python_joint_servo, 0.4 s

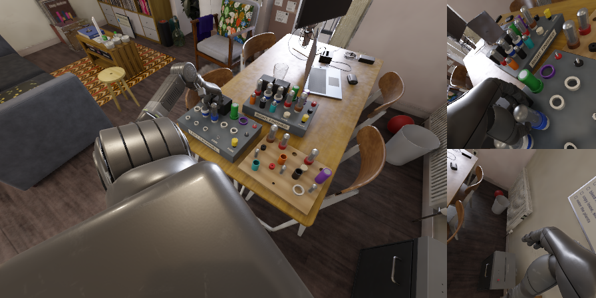R joints 114 38 -75 77 -102 94 -143, 553 -229 1336, 0 0 -100, 100 0 0, 96, tips 15 -12 123, 21 106 124, 4 106 125, -13 107 122, -28 104 102. L joints -12 47 40 84 65 -71 -34, 330 625 896, 1 0 -100, -100 1 -1, 22, tips 14 -29 124, 25 -66 125, 6 -66 125, -10 -43 56, -22 -42 51. Torso joints 369. Base. Head 58 54. Camera 30 62 1451, 31 49 -81, 85 -53 0
right.servo_j([1.990, 0.662, -1.310, 1.336, -1.776, 1.642, -2.499])
right.gripper.move(0.096)
right.move_thumb(0.015, -0.012, 0.123)
right.move_index(0.021, 0.106, 0.124)
right.move_middle(0.004, 0.106, 0.125)
right.move_ring(-0.013, 0.107, 0.122)
right.move_little(-0.028, 0.104, 0.102)
left.servo_j([-0.215, 0.813, 0.704, 1.467, 1.126, -1.242, -0.588])
left.gripper.move(0.022)
left.move_thumb(0.014, -0.029, 0.124)
left.move_index(0.025, -0.066, 0.125)
left.move_middle(0.006, -0.066, 0.125)
left.move_ring(-0.010, -0.043, 0.056)
left.move_little(-0.022, -0.042, 0.051)
torso.move(0.369)
base.move(0.000, 0.000, 0.000)
head.move(1.008, 0.950)

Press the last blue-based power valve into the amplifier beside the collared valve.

right.servo_j([1.991, 0.658, -1.311, 1.332, -1.777, 1.642, -2.499])
left.servo_j([-0.217, 0.784, 0.693, 1.435, 1.120, -1.206, -0.620])
left.gripper.move(0.007)
left.move_thumb(0.020, -0.067, 0.107)
left.move_index(0.021, -0.045, 0.118)
left.move_middle(0.005, -0.048, 0.117)
left.move_ring(-0.010, -0.042, 0.056)
